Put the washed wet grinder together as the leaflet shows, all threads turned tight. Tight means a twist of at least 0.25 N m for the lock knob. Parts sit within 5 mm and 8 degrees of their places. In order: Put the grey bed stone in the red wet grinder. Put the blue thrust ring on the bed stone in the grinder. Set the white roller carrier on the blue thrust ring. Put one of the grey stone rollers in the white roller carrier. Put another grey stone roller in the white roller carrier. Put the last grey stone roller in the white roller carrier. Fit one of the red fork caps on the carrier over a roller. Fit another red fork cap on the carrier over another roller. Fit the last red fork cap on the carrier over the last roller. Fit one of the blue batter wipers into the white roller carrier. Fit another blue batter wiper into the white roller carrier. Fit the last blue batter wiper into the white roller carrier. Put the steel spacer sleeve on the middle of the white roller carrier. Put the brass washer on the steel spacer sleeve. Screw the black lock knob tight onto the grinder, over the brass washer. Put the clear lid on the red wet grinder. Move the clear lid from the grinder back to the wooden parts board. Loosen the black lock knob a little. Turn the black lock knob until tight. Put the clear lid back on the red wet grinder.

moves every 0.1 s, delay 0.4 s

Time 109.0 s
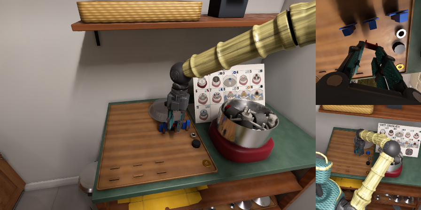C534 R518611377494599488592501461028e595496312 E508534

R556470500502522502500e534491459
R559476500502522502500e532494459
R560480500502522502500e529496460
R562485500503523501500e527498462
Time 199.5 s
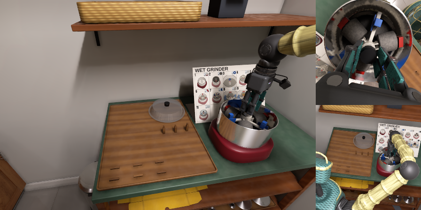C534 R592590376500600500419500441040e629486271 E508534

R499499500500484500500
R499500500500469500500e517515501
R499500500500455500500e524523501
R500500500500448500500e525525501
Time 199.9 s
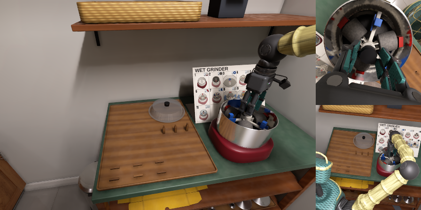C534 R592590376500600500420500440048e629486271 E508534

R499500500500446500500e523525502
R499499500500446500500
R499500500499446500500e519523503
R499500500499446500500
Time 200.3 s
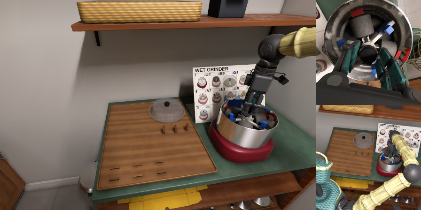C534 R592589376500600500462500407048e636492271 E508534

R500501500500446500500e516522503
R499500500500446500500
R499500499500447500500e512519503
R499499500500449500500
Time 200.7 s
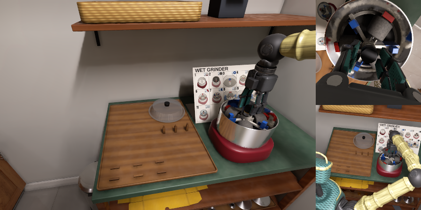C534 R592589376500600500543500410048e645502272 E508534

R500500500500449500500e510518503
R500500500499448500500
R500501500499449500500e508516503
R499500500500449500500
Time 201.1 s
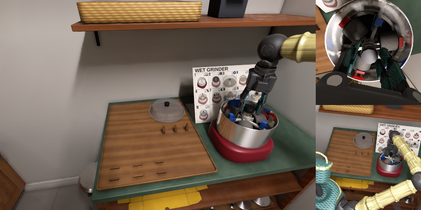C534 R592589376500600500592500460048e651511273 E508534

R499500500500448500500e507515503
R499499500500448500500
R499500500500449500500e506513502
R499500499500449500500
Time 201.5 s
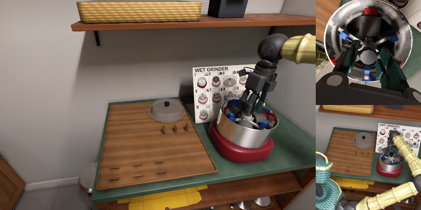C534 R592589376500600500589500545048e655518275 E508534

R500500500500449500500e505512503
R499499500500449500500
R499500500499448500500e504512503
R499500500499451500500
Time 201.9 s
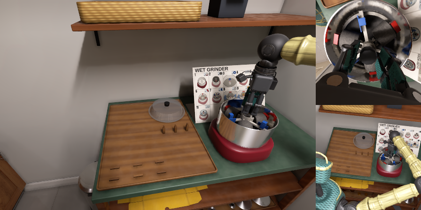C534 R592589376500600500530500595048e658524276 E508534

R500500500500461500500
R500500500500471500500e503507501
R499499499500478500500
R499500500500484500500
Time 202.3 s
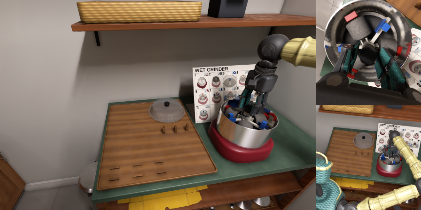C534 R592589376500600500454500589048e660529277 E508534

R499500500500492500500
hold
hold
R499500500500500500460
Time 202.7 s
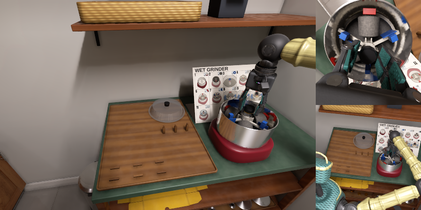C534 R592589376500600500421500562048e660532277 E508534

R499499500500500500460
R499499500500500500460
R498499501501500500463
R498500501500502500500
R499500501500509500500
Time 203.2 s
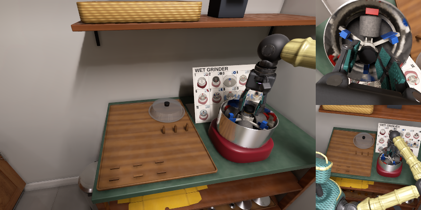C534 R592590376500600500419500558048e660532277 E508534

R499500501501519500500
R498500501501534500500e499496499
R498500501501546500500
R498500501501551500500e497491498
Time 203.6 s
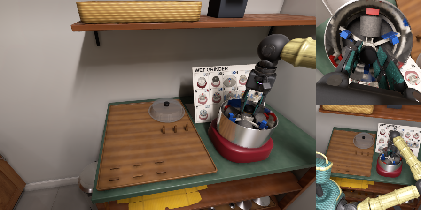C534 R592590376500600500419500559036e660532278 E508534

R498500500501552500500
R498500500501552500500e496489497
R498500500501553500500
R498500500501553500500e495488497
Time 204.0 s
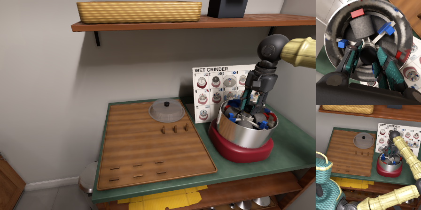C534 R592590376500600500455500590036e659529277 E508534

R498500500501552499500
R498500500501552499500e495488497
R498500500501552499500
R498500500501553499500e493485497
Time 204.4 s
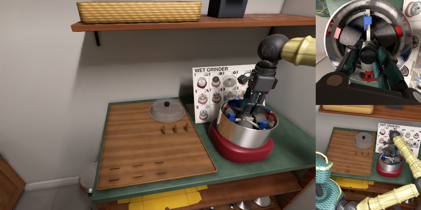C534 R592590376500600499532501595036e658524276 E508534

R498500500500553499500
R498499500500548499500e491485498
R498499500500541499500
R498499500500537499500e492487499
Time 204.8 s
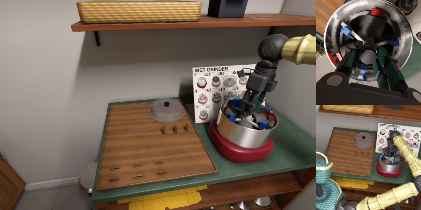C534 R592590376499600500590501544036e655519275 E508534

R498499500500536499500
R498499500500532499500e492488499
R498499500500525499500
R498499500500521499500
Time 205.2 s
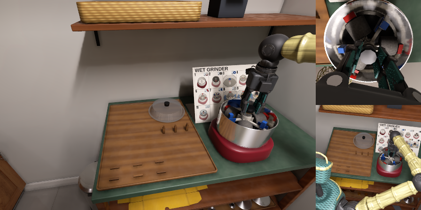C534 R592589376499600500597501474036e652513273 E508534

R498499500500519499500
R498499500500519499500e495493501
R498499500499519499500
R498499500499516500500
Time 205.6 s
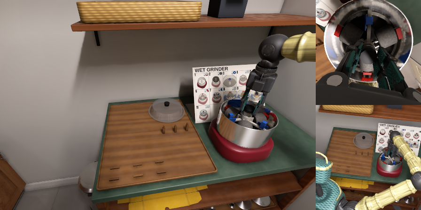C534 R592590376499600500574501433036e649509273 E508534

R498499500499511500500
R498499500500508500500
R498499500500507500500
R499499500500499500500
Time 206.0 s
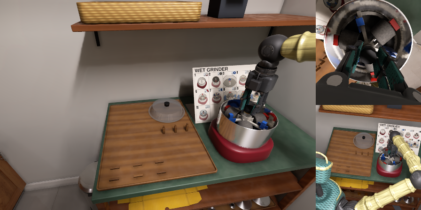C534 R592590376500600501553500415036e647506272 E508534

R499499500500497500500
hold
hold
hold
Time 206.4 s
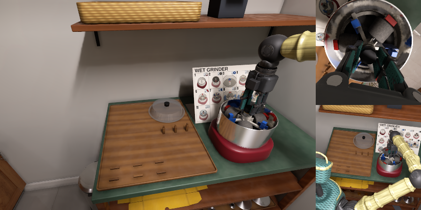C534 R592590376500600500543500410036e646504272 E508534

R499499500500506500500
R499499500500512500500
R499499500500510500500
hold
hold
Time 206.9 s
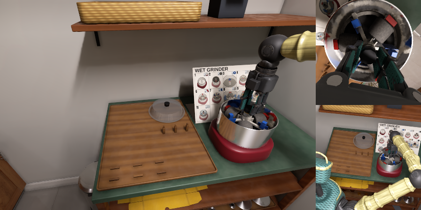C534 R592590376500600500544501410036e646504272 E508534

R499499500500501500517
hold
hold
hold
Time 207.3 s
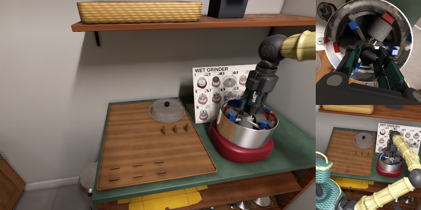C534 R592590376500600500534501406036e645502272 E508534

hold
hold
R498488499500500500494e501499497
R495477497500499500500e500496494
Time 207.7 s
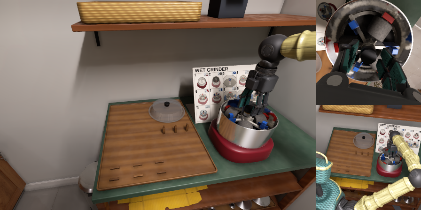C534 R592590376500600500533501406053e645502272 E508534

R486475492e496491494
R475480489500498500500e491488497
R460492492500497500500e484487507
R449503499500497500500e477488520
R445513510499496499500e470491533
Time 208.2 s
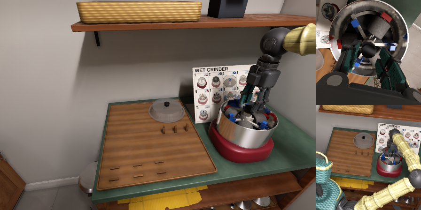C534 R591585376499600501534501406048e645501270 E508534

R445518520500495500500e466496541
R447520528500494501500e464501545
R450520533500494501500e463505547
R453521538500494500500e462510548
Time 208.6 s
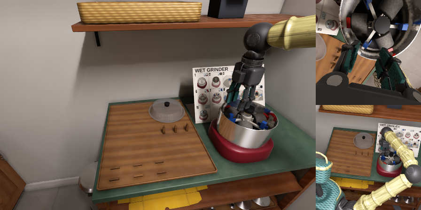C534 R572581374500600501538501407047e638496274 E508534

R456521541501493500500e461514546
R458520543501493501500e461517544
R459519545501494501500e461520543
R461519547501494501500e460524542
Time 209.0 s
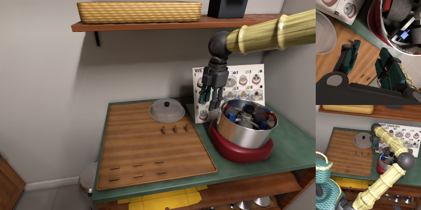C534 R550590386500600500546499411047e622495293 E508534

R463520548501494500500e459527540
R465519548501495500500e459530537
R468519548501495500500e459531534
R473518542501496500500e463530529
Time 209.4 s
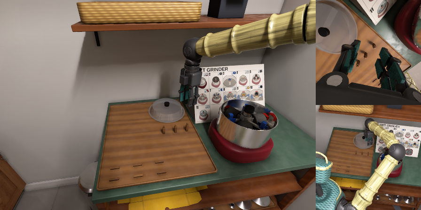C534 R534597403500600500553499415047e605502313 E508534

R478515535
R486513525502499500500
R492510516502499500500
R497506508
